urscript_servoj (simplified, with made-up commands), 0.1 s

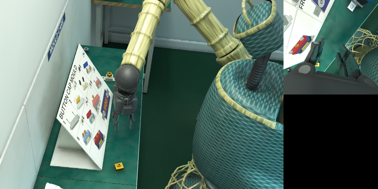R joints 128 5 76 115 -57 -68 -29, 448 216 98, -1 -1 -100, -79 -61 1, 45. Torso joints 435. Camera 86 1070 1099, 25 -70 -67, -90 -42 10
servoj([2.2368, 0.0859, 1.3238, 2.0090, -0.9905, -1.1802, -0.5089])
rq_move(153)
set_torso([0.435])

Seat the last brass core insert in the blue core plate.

servoj([2.2097, -0.0152, 1.3728, 1.9480, -1.0060, -1.1897, -0.5897])
set_torso([0.433])
